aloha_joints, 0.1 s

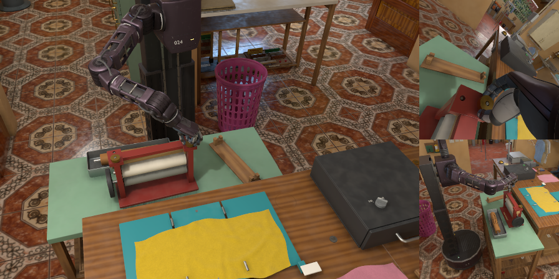R joints 71 50 -76 82 101 -58 -40, 551 -179 215, -1 0 -100, 44 90 0, 23, tips 13 22 104, 20 57 105, 5 58 105, -8 34 51, -17 33 46. Torso joints 742. Base. Camera 1430 -571 1080, -66 35 -66, 46 89 2
[1.245, 0.867, -1.327, 1.426, 1.761, -1.012, -0.695, 0.29, 0.013, 0.022, 0.104, 0.020, 0.057, 0.105, 0.005, 0.058, 0.105, -0.008, 0.034, 0.051, -0.017, 0.033, 0.046, 0.742, 0.000, 0.000, 0.000]

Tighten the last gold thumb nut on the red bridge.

[1.271, 0.942, -1.419, 1.655, 1.359, -0.849, 0.048, 0.10, 0.016, 0.050, 0.093, 0.018, 0.044, 0.101, 0.004, 0.042, 0.099, -0.008, 0.034, 0.050, -0.017, 0.033, 0.045, 0.743, 0.000, 0.000, 0.000]
